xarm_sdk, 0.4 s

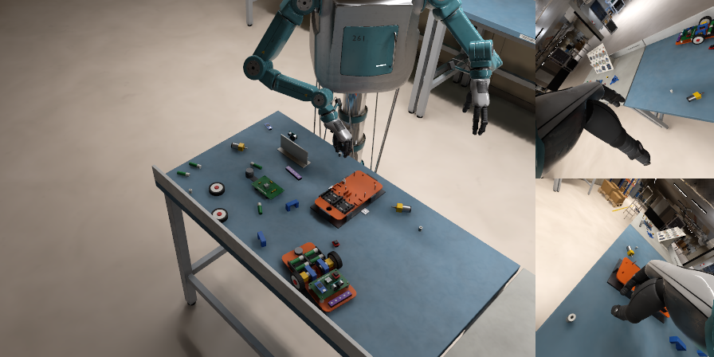R 318 -103 78, 4 3 -100, 83 55 5, 14, tips 15 27 124, 16 67 125, 6 44 74. L 467 279 327, 0 0 -100, -100 0 0, 96, tips 15 12 123, 21 -106 124, 4 -106 125. Base. Camera 1809 -462 1389, -72 4 -69, 6 100 0
right.set_servo_cartesian([317.6, -103.4, 77.8, 177.0, 0.2, 123.5])
right.set_gripper_position(123)
right.move_thumb(15.1, 26.6, 124.3)
right.move_index(15.6, 67.2, 125.4)
right.move_middle(6.4, 43.8, 74.0)
left.set_servo_cartesian([467.4, 279.3, 327.0, 180.0, 0.0, -90.0])
left.set_gripper_position(850)
left.move_thumb(15.2, 12.0, 123.1)
left.move_index(21.2, -105.7, 124.2)
left.move_middle(4.1, -106.2, 125.3)
base.move(0.0, 0.0, 0.0)

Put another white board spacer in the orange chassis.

right.set_servo_cartesian([269.0, -100.5, 61.8, 177.3, 0.1, 140.1])
right.move_thumb(15.2, 26.5, 124.3)
right.move_index(15.5, 67.1, 125.4)
right.move_middle(6.4, 43.9, 74.1)
left.set_servo_cartesian([467.3, 279.6, 327.0, 180.0, 0.0, -90.0])
base.move(-0.1, 0.1, 0.0)
